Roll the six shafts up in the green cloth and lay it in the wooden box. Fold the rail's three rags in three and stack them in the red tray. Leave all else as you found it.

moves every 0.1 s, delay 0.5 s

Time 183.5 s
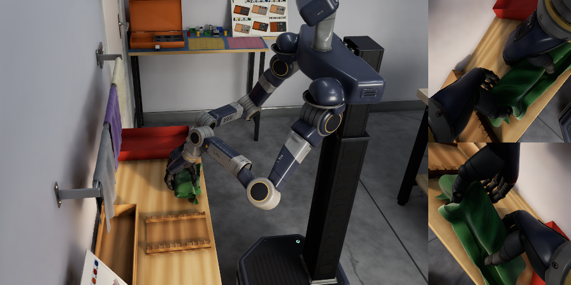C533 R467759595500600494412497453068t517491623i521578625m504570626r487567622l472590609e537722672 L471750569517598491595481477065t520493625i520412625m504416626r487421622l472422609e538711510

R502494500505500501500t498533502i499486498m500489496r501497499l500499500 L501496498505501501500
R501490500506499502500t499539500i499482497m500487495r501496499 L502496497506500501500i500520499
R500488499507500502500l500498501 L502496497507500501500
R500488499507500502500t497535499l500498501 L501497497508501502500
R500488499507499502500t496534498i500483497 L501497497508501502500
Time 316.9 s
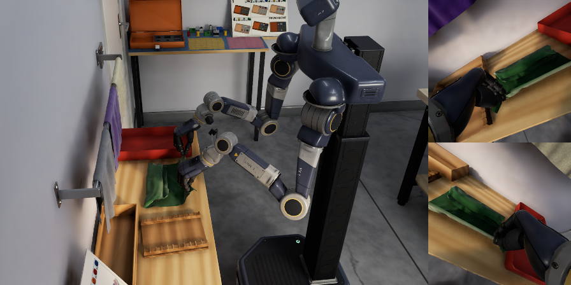C533 R466740612494599484401492487000t514538625i522551626m504549626r487547621l472549610e552731658 L473740561490598515599508514000t515460625i522448626m504450625r488453622l472451609e561727518

R479492499500500501500 L479492498500500502500t502485495i499510496m500502499e481487495
R478493498 L478494498t501490497i499508497m500501499
R478495498500500502500 L478496497t501489497
R478497498t501514496i499491497 L479496497500500501500t502488496i499509497m500502499
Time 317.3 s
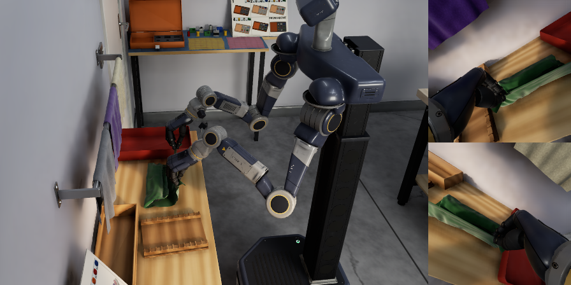C533 R458734612493598484401491489000t515539625i523551626m504549626r487547621l472549610e541727661 L463733560490598515599509511000t514461625i521449626m504451625r488453622l472451609e550722514

R479499499t502516495i498490496m500496498 L480499498t502486495i499510496m500503499
R480501498t502517494 L480501498t502485495i499511496
R481504498t502519493i498489496e487491501 L481504498t502483494i499512496m501504499
R482506499t503521492m501495497 L482506498t502481493i499513495m501504498
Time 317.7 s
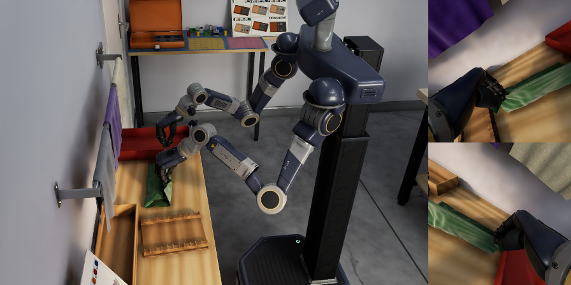C533 R448731611493598484401491488000t514539625i522551626m504549626r487547621l472549610e532723661 L453731559488598515599510511000t514460625i521448626m504450625r488453622l472451609e542717513

R482508499i499489495 L482508498t502481493i498512495
R483509498i499488495 L483509498m500504498
R485510499 L484509498
R486511499 L486510498
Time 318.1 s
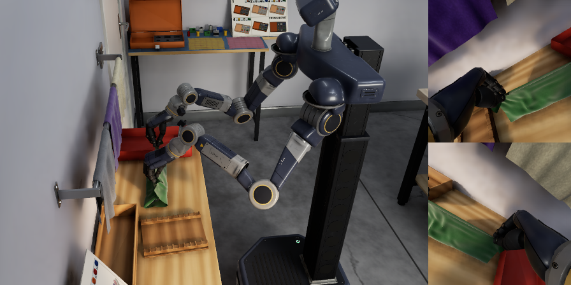C533 R440731610492598484401490488000t514538625i521550625m503548626r487547621l472549610e527720661 L445731558488598515599510511000t514460625i521448626m504450625r488453622l472451609e538714513

R487512499 L487512498
R487514499500500500500 L488514498
R488517499 L488517499500500500500t503482493
R490518499 L489518499500500499500t503480493e493494504
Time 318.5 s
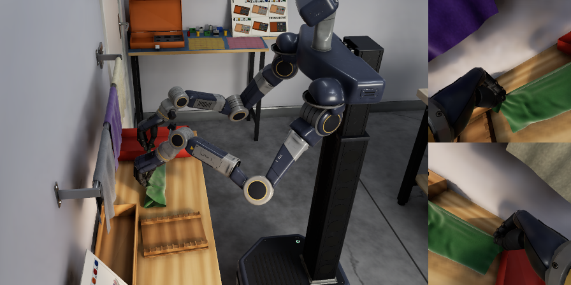C533 R430735608492598484401490488000t515539625i522551626m504549626r487547621l472549610e522716660 L436735557488598515599510511000t514461625i521450625m504451625r488453622l472451609e533710515

R493517500500500499500 L492517499
R495516500t502517494i498489496m501496498 L495516499
R498514500t501516495 L499515499500500499500t503483494i499510496m500503498
R501513500500500499500t501511497i498492497m500497499 L501513500t502488496i500508497m500502499
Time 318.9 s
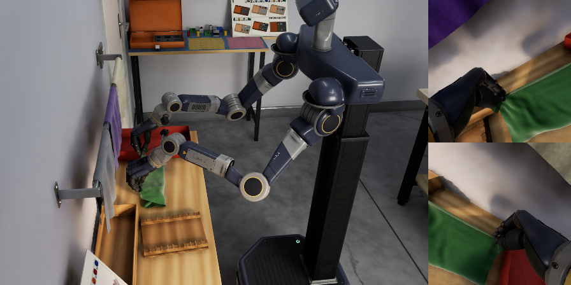C533 R424742608492598484401490488000t515540625i523551626m504549625r487547621l472549610e520715658 L429741557488598515599510511000t513461625i521450625m504451625r488453622l472451609e531709517

R501512500 L501512500500500499500t502489497i500507498
R501511500500500499500 L501511500500500499500
R501510500500500499500 L501510500500500499500
R501509500500500499500 L501509500500500499500
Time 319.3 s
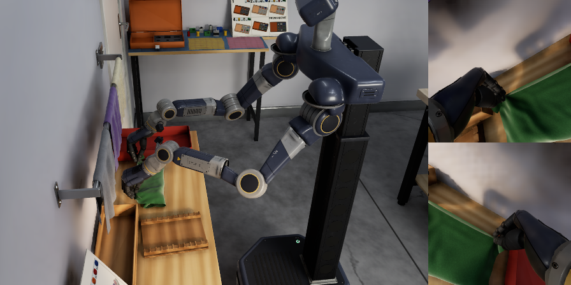C533 R421749607494598484401492488000t515539625i523551626m504549626r487547621l472549610e519714656 L426749556490598515599509511000t513461625i521450625m504451625r488453622l472451609e529708519

R501506500500500499500 L501506500
R501503500 L501503500
hold
L501500500500500499500
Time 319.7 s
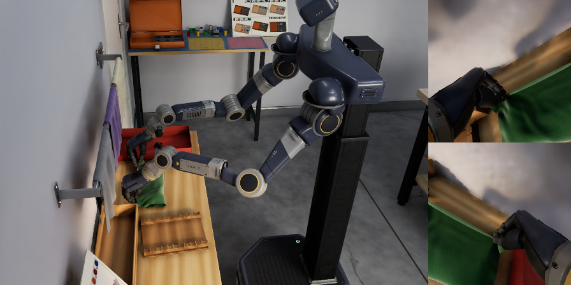C533 R421755607495599484401493488000t515539626i522550626m503548626r487547621l472549610e519714656 L426754556492599515599507511000t514460625i522449626m504450625r488453622l472451609e529709520

hold
hold
R499500500 L500500500
R498501500 L498501500
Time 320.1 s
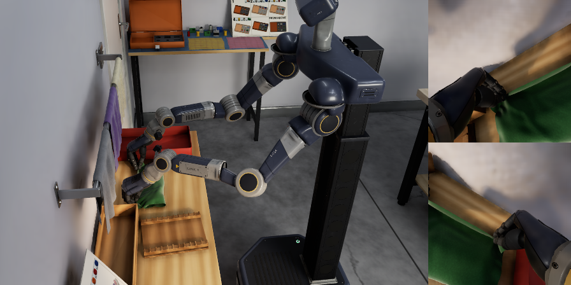C533 R421758607497599484401495488000t515539626i522550626m503548626r487547621l472549610e519714655 L426757556492599515599506511000t514460625i522449626m504450625r488453622l472451609e529709521

R498501500 L497501500
R498501500 L497501500
hold
hold
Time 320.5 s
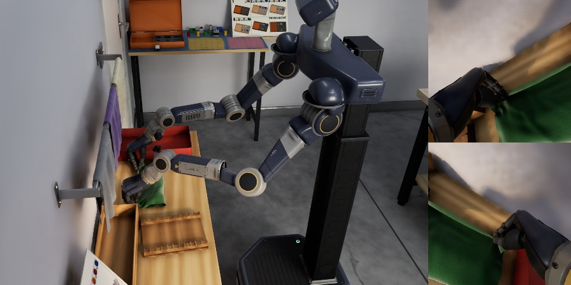C533 R421758607496599484401494488000t515539626i522550626m503548626r487547621l472549610e518714655 L426757556493599515599505511000t514460625i522449626m504450625r488453622l472451609e529709521

R501500500
hold
L501500500m500502499
Rt501506497i499498499m501502499r500504501l499505500 Lt502495498i499502499m500498500r499496500l499496500
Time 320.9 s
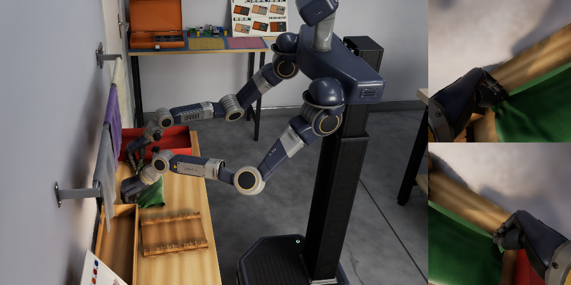C533 R419758607497599484401495488000t515539626i522550626m503548626r487547621l472549610e518713654 L424758556493599515599505511000t514460625i522449626m504450625r488453622l472451609e527708522

Rt501496498i499509501m500511500r499514501l499512501 Lt501505499i500492501m500490500r500491500l499489501
Rt501489499i499515501m500515500r500515501l500517500 Lt501512499i499486500m501486500r499479502l500481501
Rt501489499i500516500m500511499r501510499l501515500 Lt501513500i499485500m500487500r500484501l500488500
Rt500492500i500512499m500508500r501508499l501508499 Li500490499r500491499l501495499
Ri500505499l501503499 Lt500503500i500497499m500497500l501497499
hold
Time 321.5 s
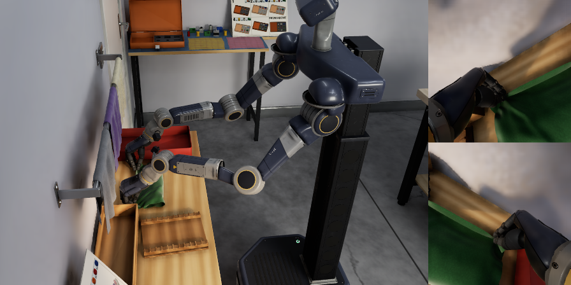C533 R419759607496599484401494488000t514538625i521550625m504550625r487550622l472552609e518713654 L424758556493599515599505511000t514460625i521448626m504448625r487451622l472449609e527708522

Rl500501500
Ll500499500
hold
R498499500 L498499500
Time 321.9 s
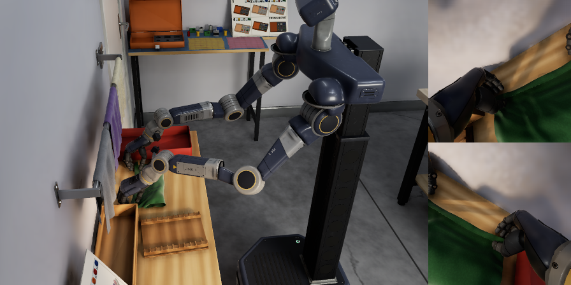C533 R419759607496599484401494488023t515528624i521566626m504564625r488565621l472568609e518713654 L424758556493599515599505511024t515473625i521433625m504434625r487433622l472434610e527708522

R495499499 L495499500
R491498498 L491498501
R489498498 L489498502
R490498497 L490498503
R493497497 L494497503
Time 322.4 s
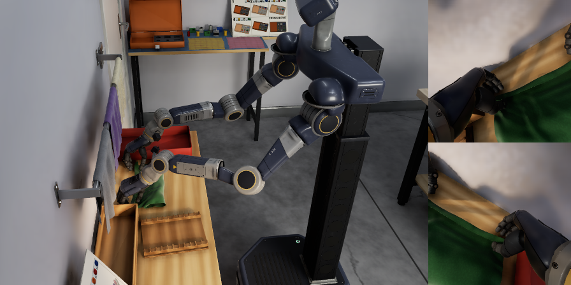C533 R419759607496599484401495488024t515527624i521566626m504566625r488567621l472569609e517713654 L424758556493599515599505511024t515473624i521434625m504434625r487433621l473431609e527707522

R499493496501498500500 L498493504500502501500
R502489495501496500500 L501489504499504501500
R504485494502494500500 L503485505498506500500
R504482493502493501500 L504482506498507500500
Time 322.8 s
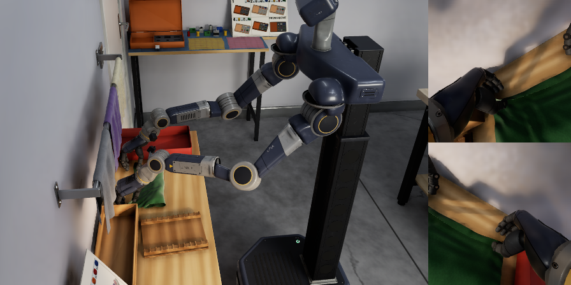C533 R415759606497599484401495488024t515527624i521566626m504566625r488567621l472569609e513709652 L419758557493599515599505511024t515473624i521434625m504434625r487433621l473431609e523704525

R504483494502493501500e495493504 L504484505498507500500
R504487496501494500500 L503488503499505500500
R503493498 L502493502500503500500
hold
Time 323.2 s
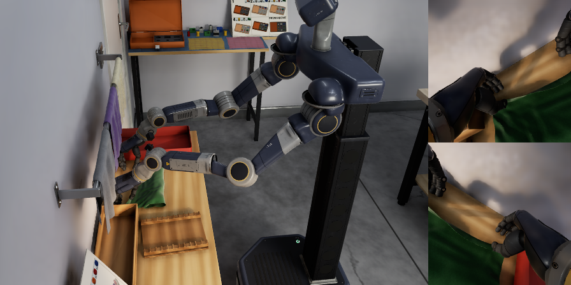C533 R414755604498599485401495484024t515527624i521566626m504566625r488567621l472569609e512708651 L418755559493599514600506507024t515473624i521434625m504434625r487433621l473431609e522702526

hold
R504497499501499500500t500497500i500503500m500504500r500503500l500503500 L505497501499501500500t500504500i500496500m500496500r500496500l500496500
R508495498501497500500t500488500i500512500m500512500r500511500l500511500 L509495503499503500500t500512500i500488500m500488500r500489500l500488500
R514492496501496500500t500481500i500519500m500520500r500515501l500519500 L514492505499505500500t500520500i500480500m500482500r500485501l500481500e503501492
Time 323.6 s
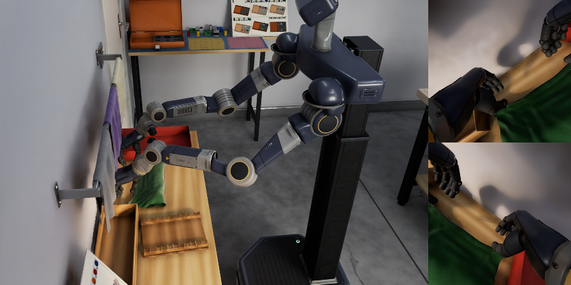C533 R415749602498599487403495475024t515527624i521566626m504566625r488567621l472569609e511706653 L419749560495599513600506498024t515473624i521434625m504434625r487433621l473431609e522701524

R519490495502494500500t500476500i500524500m500524500r500521501l499523497 L518490506498506500500t500524500i500476500m500477500r500479501l500478497
R522489494503493500500t500480500i500519500m500519500r500516500l500519495 L521489507498507499500t500521500i500479500m500481500r501484500l500482495
R523490494502493500500t500486500i500513500m500513500r500516499 L522490507498507499500t500514500m500486500r500484499
R522492495502493500500 L521492507498506499500
